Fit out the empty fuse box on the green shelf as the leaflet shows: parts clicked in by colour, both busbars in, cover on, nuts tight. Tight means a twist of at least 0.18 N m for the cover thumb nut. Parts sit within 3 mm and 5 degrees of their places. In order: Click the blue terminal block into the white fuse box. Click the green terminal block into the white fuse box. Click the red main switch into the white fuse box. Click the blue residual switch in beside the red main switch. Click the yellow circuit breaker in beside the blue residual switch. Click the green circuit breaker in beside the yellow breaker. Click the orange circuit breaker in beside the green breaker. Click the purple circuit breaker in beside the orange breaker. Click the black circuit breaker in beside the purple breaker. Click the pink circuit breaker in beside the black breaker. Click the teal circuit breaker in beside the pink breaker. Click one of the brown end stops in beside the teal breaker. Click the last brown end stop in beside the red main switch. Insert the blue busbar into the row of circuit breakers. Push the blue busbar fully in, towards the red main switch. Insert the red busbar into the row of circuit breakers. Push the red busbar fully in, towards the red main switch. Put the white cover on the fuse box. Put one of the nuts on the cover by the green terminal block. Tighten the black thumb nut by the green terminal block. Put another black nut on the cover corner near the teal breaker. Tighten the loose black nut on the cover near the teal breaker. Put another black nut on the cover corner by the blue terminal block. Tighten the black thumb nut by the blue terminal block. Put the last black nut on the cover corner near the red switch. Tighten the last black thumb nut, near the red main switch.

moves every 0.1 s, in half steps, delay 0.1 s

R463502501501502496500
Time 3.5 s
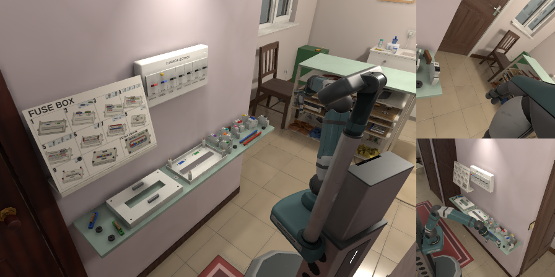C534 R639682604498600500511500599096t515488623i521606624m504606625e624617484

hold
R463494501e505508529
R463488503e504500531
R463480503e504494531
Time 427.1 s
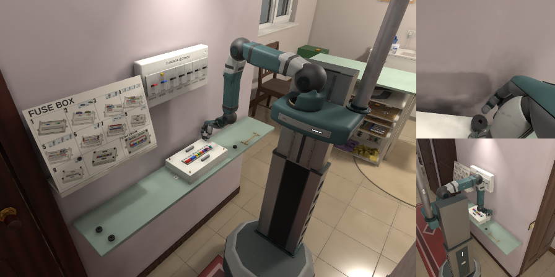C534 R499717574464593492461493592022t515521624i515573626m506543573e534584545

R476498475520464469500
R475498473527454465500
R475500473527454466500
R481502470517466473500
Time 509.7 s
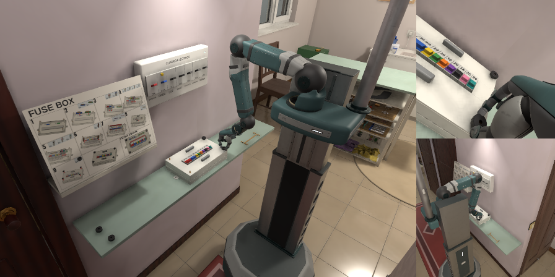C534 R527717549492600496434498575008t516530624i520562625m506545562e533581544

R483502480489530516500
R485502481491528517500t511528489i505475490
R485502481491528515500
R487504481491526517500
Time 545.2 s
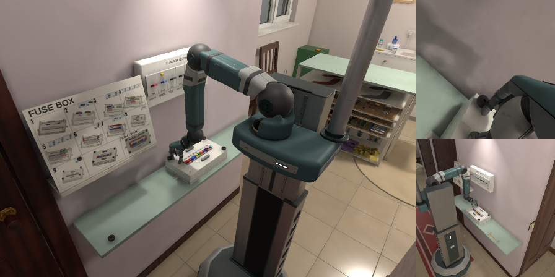C534 R464717518497600503426495567019t516522624i516568625m506544574e490579494

R472502466500498498500i500505501
R468502463502496498500i500506501
R464504467
R463504470502498498500i499507501
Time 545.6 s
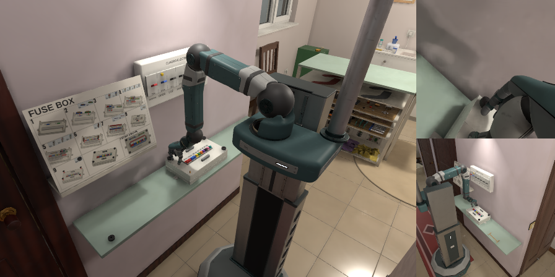C534 R463717516497600503425495565019t516522624i516568625m506544574e489578493

R460504474500498498500i499508501
R459504480
R462504487502500498500i499509501
R465502491i499510501
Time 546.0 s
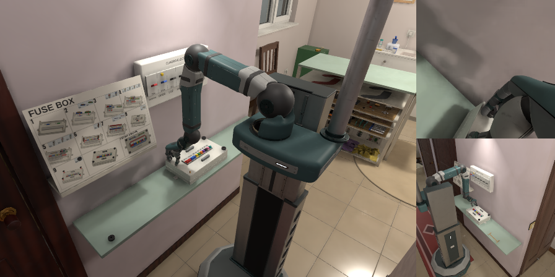C534 R459717515497600503423496564019t516522624i516568625m506544574e487579491

R468502496i498511501
R474502499502504498500
R482502501500506498500i498508500
R488502500500506498500i498503499
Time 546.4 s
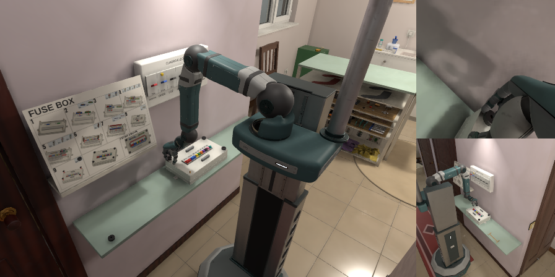C534 R456717518497600503423496563023t516522624i516576626m506544574e487579491

R490502498502506498500i499500499
R493502495502506498500i499497500
R496502491502506498500i500496500
R498502487502506498500i500495500
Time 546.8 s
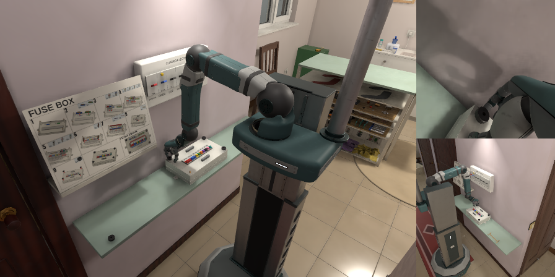C534 R458717522497600503425496566025t516522624i514579625m506544574e489579493

R499502482i501494500
R496502477502504498500i501494500
R495502473i501494499
R496502469i501493499
